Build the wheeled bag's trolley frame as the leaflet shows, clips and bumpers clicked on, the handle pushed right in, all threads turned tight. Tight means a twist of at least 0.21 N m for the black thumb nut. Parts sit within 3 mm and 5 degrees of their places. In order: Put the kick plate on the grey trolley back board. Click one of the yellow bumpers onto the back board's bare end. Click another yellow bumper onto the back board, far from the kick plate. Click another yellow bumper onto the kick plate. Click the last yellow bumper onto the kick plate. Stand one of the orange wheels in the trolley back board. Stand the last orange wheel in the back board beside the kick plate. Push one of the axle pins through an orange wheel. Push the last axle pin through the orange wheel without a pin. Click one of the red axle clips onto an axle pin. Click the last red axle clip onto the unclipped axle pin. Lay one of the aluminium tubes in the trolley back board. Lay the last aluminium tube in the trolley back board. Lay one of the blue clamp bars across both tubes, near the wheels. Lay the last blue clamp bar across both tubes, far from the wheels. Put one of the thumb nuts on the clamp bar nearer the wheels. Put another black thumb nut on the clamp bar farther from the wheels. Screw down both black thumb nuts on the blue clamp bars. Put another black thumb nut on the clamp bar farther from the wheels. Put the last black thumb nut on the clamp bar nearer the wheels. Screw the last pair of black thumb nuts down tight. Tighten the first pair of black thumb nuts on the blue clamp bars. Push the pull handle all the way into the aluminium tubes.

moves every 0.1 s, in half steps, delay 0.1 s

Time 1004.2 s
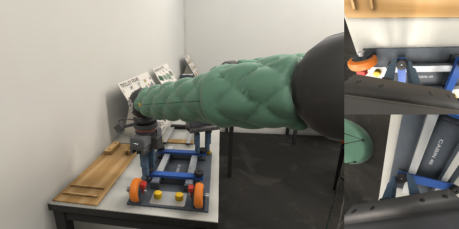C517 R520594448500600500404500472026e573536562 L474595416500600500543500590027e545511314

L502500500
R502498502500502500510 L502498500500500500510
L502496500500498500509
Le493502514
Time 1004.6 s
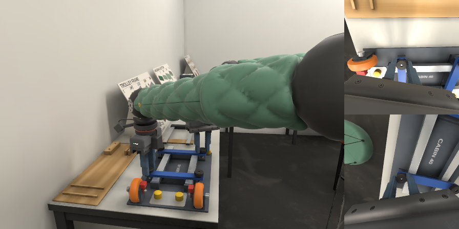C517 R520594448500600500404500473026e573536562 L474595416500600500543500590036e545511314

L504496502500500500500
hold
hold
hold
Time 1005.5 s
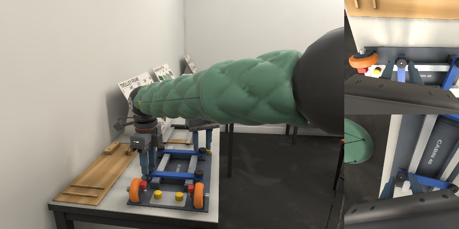C517 R519591448500600500405500469036e573535562 L475592416500600500538500592036e546509314

R480474505500414500500 L528472495500412500500e502490498
R472488507500400500500 L532488495500398500500e502492498
R466494507500396500500 L534494495498396500500e502494498
R466498509500396500500 L538496496498396500500e504498494
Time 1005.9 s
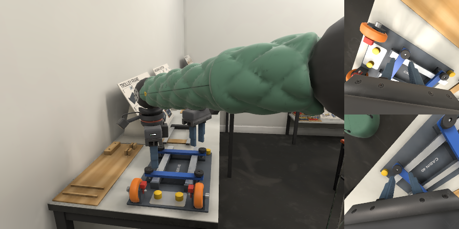C517 R514587449500600500439500420036e572530561 L480587414500600500479500598036e548505311

R466498509500394500500 L540496494500394500500e504500494
R466498507500394500500 L540496494500394500500e506496492
R466496507498394500500 L538496494500396500500e504498494
R466496507498396502500 L538496494500396500500e504498494
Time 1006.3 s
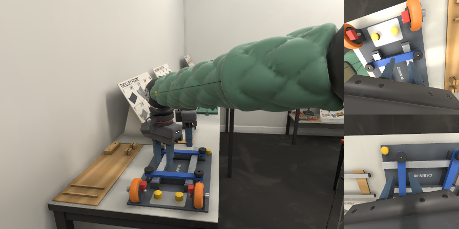C517 R507587450501600500510500401036e571529559 L487587413500600500418500557036e550503307

R466498509500396502500 L538498494500396500500e504500494
R466498509500396502500 L538496494500394498500e504500494
R466496509500396500500 L538496494500396498500e504498494
R466498507500394500500 L540496494500394500500e504498494
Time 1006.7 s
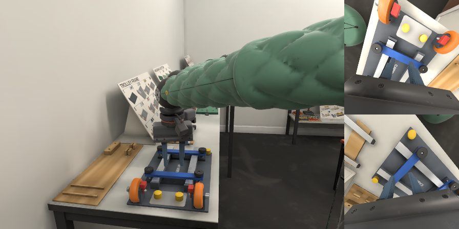C517 R499587452500600500575500434036e570528557 L495587412500600500401500485036e553501304

R466498507500396500500 L538496494500396500500e504496496
R466498507498396500500 L538496494500396500500e504496496
R466498507498396500500 L538496494500396498500e504502494
R466498509500394502500 L540496494500394498500e504502494
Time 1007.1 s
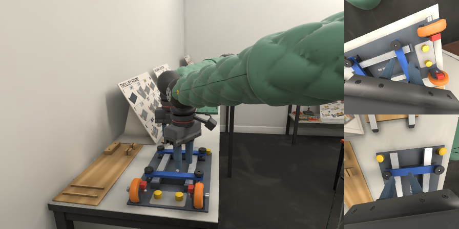C517 R491587453501600500599499512036e568527554 L503587410500600500445500417036e556498300

R466498507500394502500 L540498494500394500500e504500494
R466498507500396500500 L540498494500396500500e504498496
R470504507500410500500 L536504494500410500500e502504496
R480516507500436500500 L526514497500436500500e496512502
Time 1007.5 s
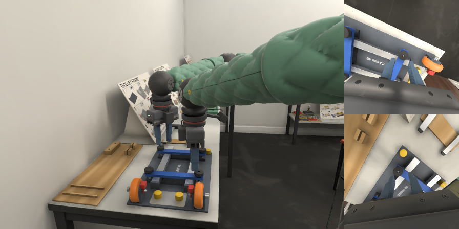C517 R484588454500600500572500569036e567526551 L510587409500600500506500400036e558497297

R490518504500462500500 L514518499500462500500e492514506
R496512502 L506512502
hold
hold
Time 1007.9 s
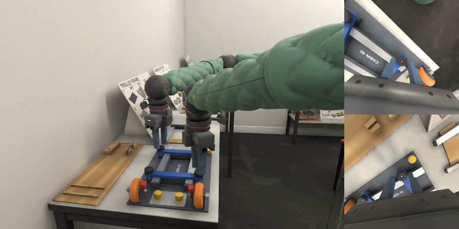C517 R482591455501600500554499584036e566528550 L512591408500600500529500404036e558498296

L504496500
hold
hold
hold
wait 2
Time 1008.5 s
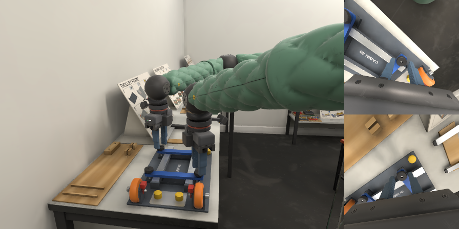C517 R482591455500600500554499584036e566528550 L512591408500600500529500404036e558498296

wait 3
R502498504
R502504504 L504504502
R504510504 L504510502
R504514502 L502514502
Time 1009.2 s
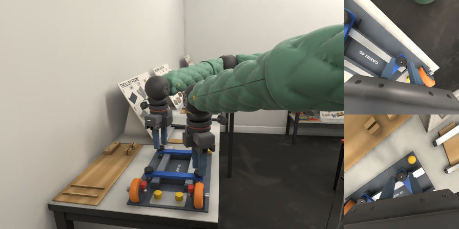C517 R482592455500600500554499584036e566528550 L512592408500600500529500404036e558498296

R502514502 L502514502
R502508500 L502508502
hold
hold
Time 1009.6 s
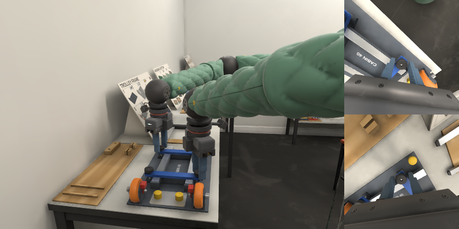C517 R482595455500600500554499584036e566529550 L512595408500600500529500404036e558500297

R502496502498500502463 L502496500500500500464
hold
R502498502500500500500
hold
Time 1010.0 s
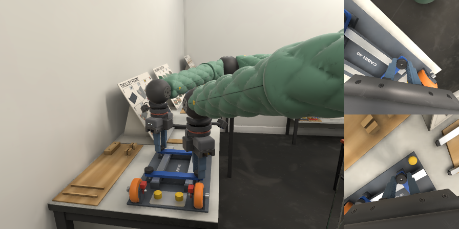C517 R482594455500600500554500584027e566530550 L512594408500600500529500404027e558500296

hold
hold
R502498502500524500500 L502498502500524500500
R502498502500566500500 L502498502500568500500e491506512
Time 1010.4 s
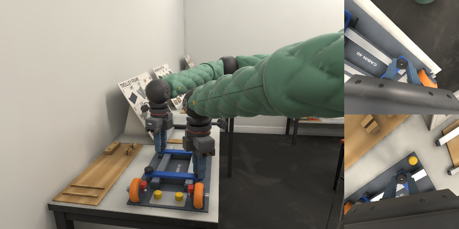C517 R482594455500600500555500583027e566530550 L512594408500600500528500404027e558500297

R502498502500600500500 L502498502500600500500
R502498502500612500500 L502498502500612500500e492508508
R502498502500614500500 L502498502500614500500
R502498502500614500500 L502498502500614500500e492510508
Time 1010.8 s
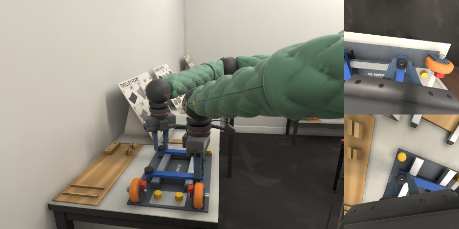C517 R482594455500600500596500529027e566530550 L512594408500600500459500409027e558500296

R502498502500614500500 L502498502500614500500
R502498502500614500500 L502498502500616500500e492508508
R502500502500588500500 L502498502500614500500
R502506502500546500500 L502498502500614500500e492506508
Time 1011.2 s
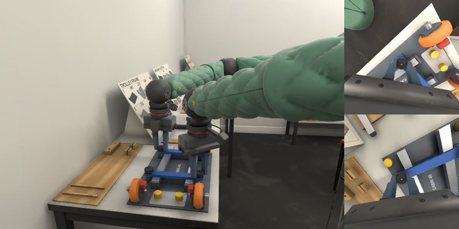C517 R482595455500600500587500451027e566532550 L512594408500600500405500468027e558501296

L502498502500616500500
R502508502 L502498502500618500500e494508504
L502498502500618500500
L502498502500614500500e494512504
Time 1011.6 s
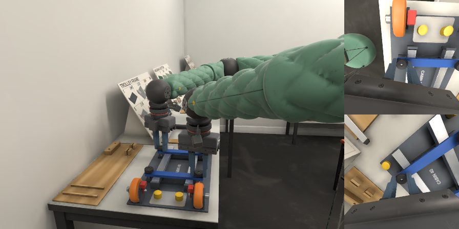C517 R482595455500600500581500441027e566532550 L512594408500600500412500547027e557502296

L502498502500616500500e494512504
L502498502500618500500e494506506
L502498502500618500500
L502498502500618500500e494506506
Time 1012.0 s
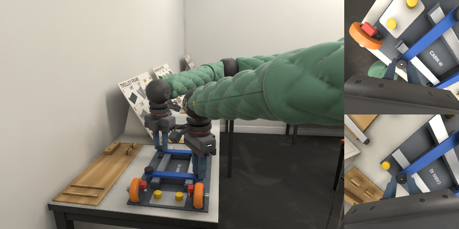C517 R482595455500600500581500441027e566532550 L512595408500600500473500596028e557503296

L502496502500592500500
L502496502500548500500
hold
hold
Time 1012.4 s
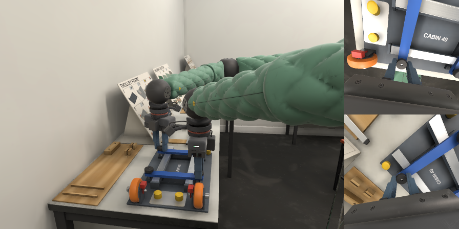C517 R482595455500600500581500441027e566532550 L512595408500600500524500597027e557503296

hold
R502504502500544500500 L502500502
R502500502500590500500 L502504502500500500500
R502498502500614500500
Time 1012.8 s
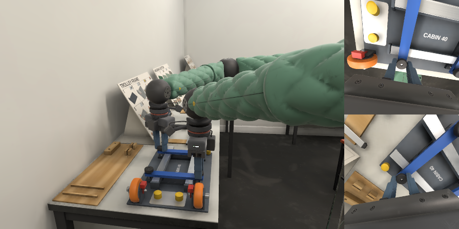C517 R482595455500600500568500427027e566532550 L512595408500600500524500597027e557503296

R500498502500616500500
R500498502500616500500
R502498502500616500500
R502498502500614500500
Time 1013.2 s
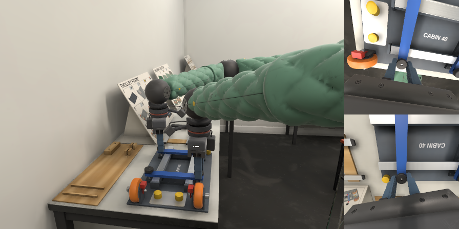C517 R482595455500600500493500400027e566534550 L512595408500600500524500597027e557503296

R502498502500616500500e495508488
R502498502500616500500
R502498502500618500500
R504498500500616500500
